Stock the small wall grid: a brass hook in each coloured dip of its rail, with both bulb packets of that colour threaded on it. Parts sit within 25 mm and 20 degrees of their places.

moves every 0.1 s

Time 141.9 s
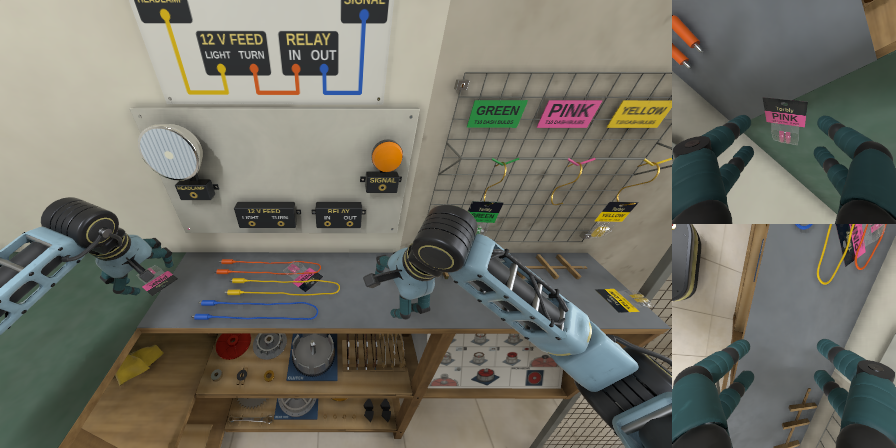C537 R529607338490593536470463588066t519459631i519541631m481541631r481459631e593591283 L390613355485592537442522422066t519541631i519459631m481459631r481541631e381578262 E500537

R503500499
L501498499
hold
hold
hold
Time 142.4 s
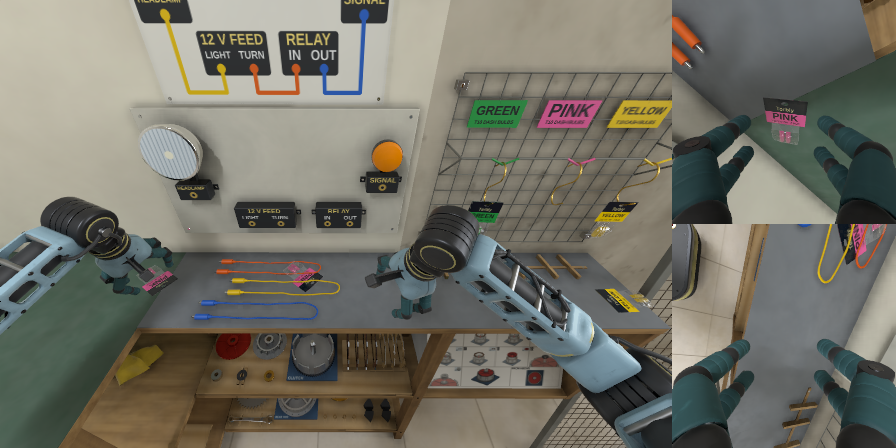C537 R530607338490593536470463588066t519459631i519541631m481541631r481459631e593591283 L390612355485592537442522422066t519541631i519459631m481459631r481541631e380578262 E500537

L499502501497500499500
L499505504493500497500
L498511508486500494500
L497516511482500492500
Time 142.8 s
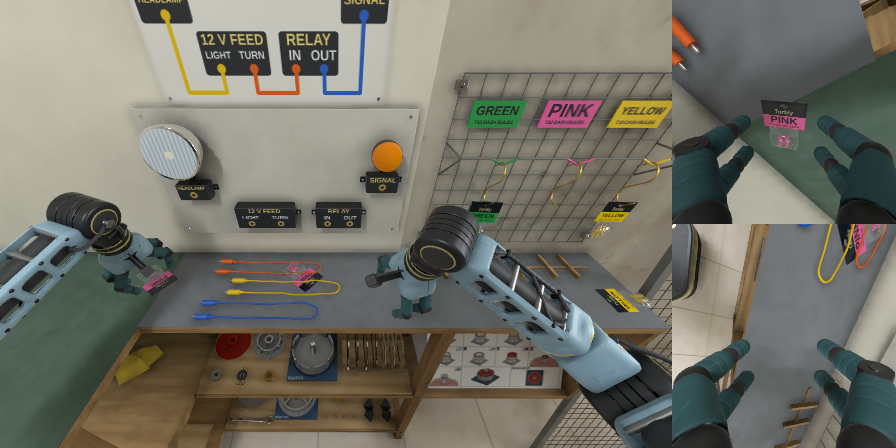C537 R530607338490593536470463588066t519459631i519541631m481541631r481459631e593591283 L389615357488595528443517420066t519541631i519459631m481459631r481541631e383579266 E500537

L497519512479500492500
L498521512480500492500
L499520509483500493500
R501500499 L500519506487500495500
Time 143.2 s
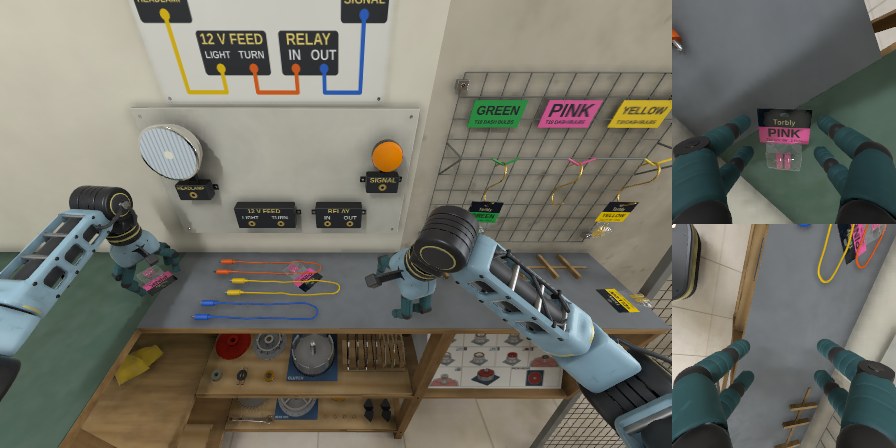C537 R530607338490593536470463588066t519459631i519541631m481541631r481459631e593591283 L388622360498600507444504418066t519541631i519459631m481459631r481541631e392579279 E500537

L500515503491500497500
L500512501
L500507500497500500500
L501504499499500500500
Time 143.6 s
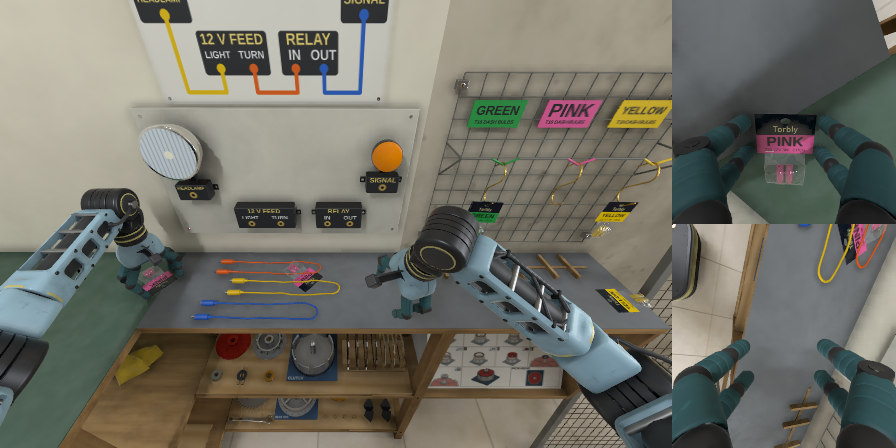C537 R530607338490593536470463588066t519459631i519541631m481541631r481459631e593591283 L388626361500600500444500417066t519541631i519459631m481459631r481541631e397578284 E500537

hold
L500501499t500494500i500506500m500506500r500494500
Lt500488500i500512500m500512500r500488500
hold
Lt500499500i500502500m500502500r500498500
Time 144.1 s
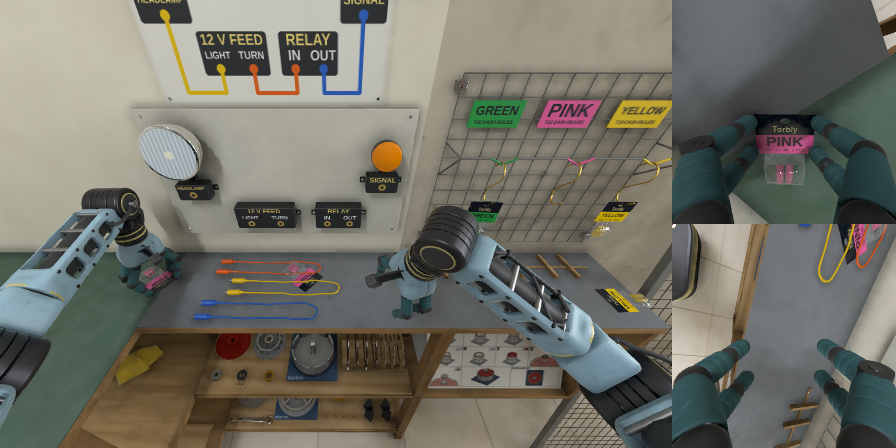C537 R530607338490593536470463588066t519459631i519541631m481541631r481459631e593591283 L388626361500600500444500417053t519535631i519465631m481465631r481535631e397577285 E500537

Lt500495499i500507499m500507499r500493499
Lt500492499i500513498m500513498r500487498
Lt500489498i500515497m500515497r500485497
Lr500486497
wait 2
L500498498502500500500
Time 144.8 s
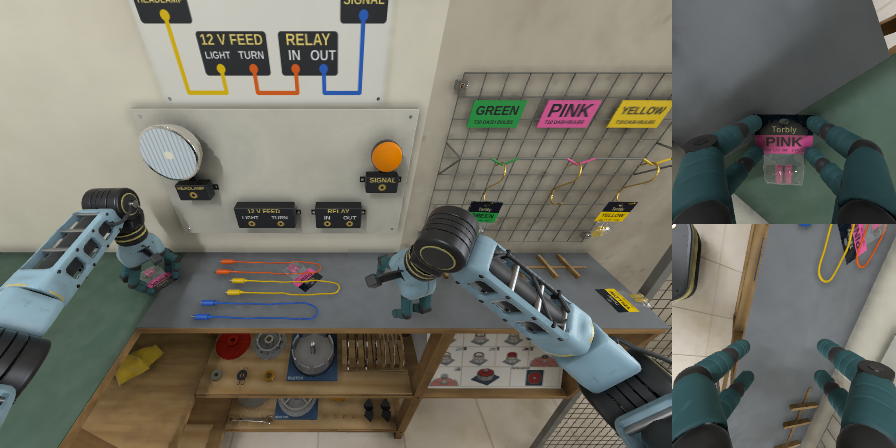C537 R530607338490593536470463588066t519459631i519541631m481541631r481459631e593591283 L388626361500600500444500417044t519530631i519470631m481470631r481530631e397577285 E500537

L500493497505500500500
L500487495509500500500
L500481493513500500500
L500475490518500500500
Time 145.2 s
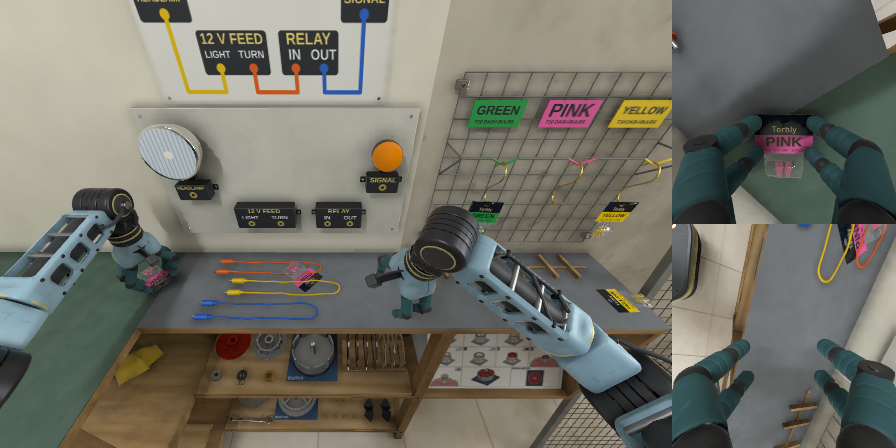C537 R530607338490593536470463588066t519459631i519541631m481541631r481459631e593591283 L388623360500600508444507418044t519530631i519470631m481470631r481530631e393579280 E500537

L502470488520502500500
L510469486520512502500
L520471486517525505500
L530475486514539510500
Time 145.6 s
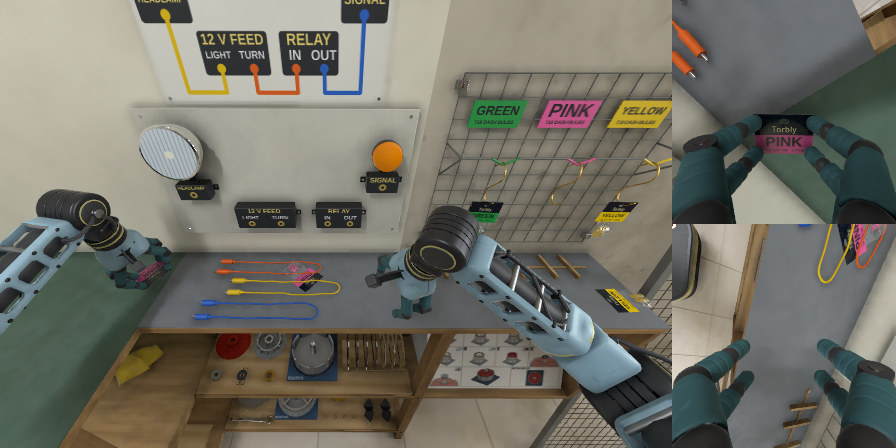C537 R530607338490593536470463588066t519459631i519541631m481541631r481459631e593591283 L390614357500596529435522427044t519530631i519470631m481470631r481530631e383579267 E500537

L538478486511549515500
L543481486510556518500
L546482486509560521500
L547484486508561523500
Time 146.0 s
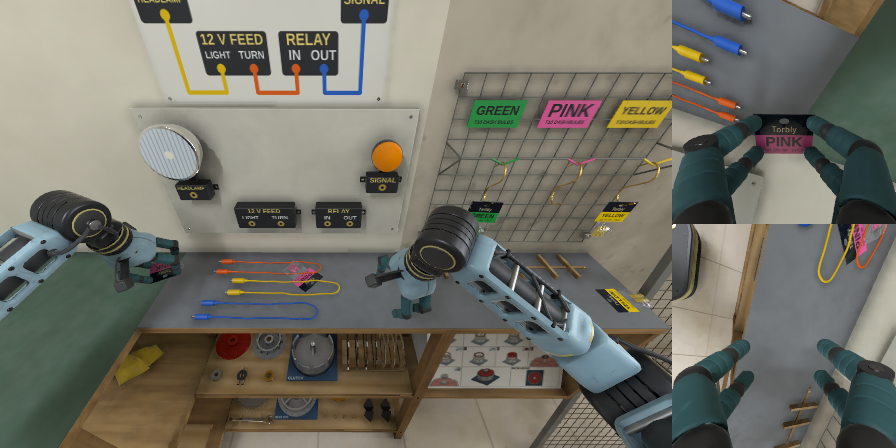C537 R530607338490593536470463588066t519459631i519541631m481541631r481459631e593591283 L401608354502592539406515468044t519530631i519470631m481470631r481530631e379576260 E500537

L547484487508561525500
L548485487508560526500
L548486487509560526500
L547486487509559527500
